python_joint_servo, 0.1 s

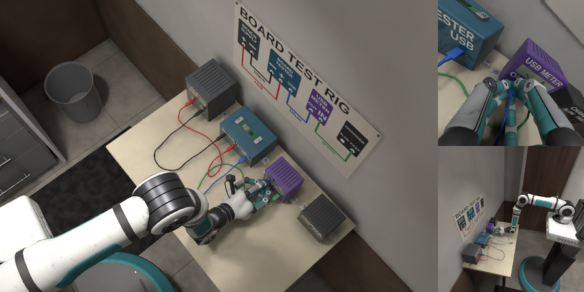R joints 1 81 95 -9 -66 108, 713 18 42, 93 13 -34, 3 -96 -29, 9, tips 0 -13 147, 10 -3 145, 7 12 147, -7 9 145, -10 -3 145. Torso joints 842. Base. Camera 385 -274 1369, 20 33 -92, 85 -53 -1
arm.servo_j([0.026, 1.409, 1.664, -0.166, -1.154, 1.892])
arm.gripper.move(0.009)
arm.move_thumb(0.000, -0.013, 0.147)
arm.move_index(0.010, -0.003, 0.145)
arm.move_middle(0.007, 0.012, 0.147)
arm.move_ring(-0.007, 0.009, 0.145)
arm.move_little(-0.010, -0.003, 0.145)
torso.move(0.842)
base.move(0.000, 0.000, 0.000)

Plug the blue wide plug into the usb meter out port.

arm.servo_j([0.023, 1.413, 1.635, -0.164, -1.127, 1.898])
arm.gripper.move(0.022)
arm.move_thumb(0.000, 0.013, 0.128)
arm.move_index(-0.021, 0.007, 0.118)
arm.move_middle(-0.013, -0.018, 0.118)
arm.move_ring(0.013, -0.017, 0.119)
arm.move_little(0.019, 0.006, 0.119)
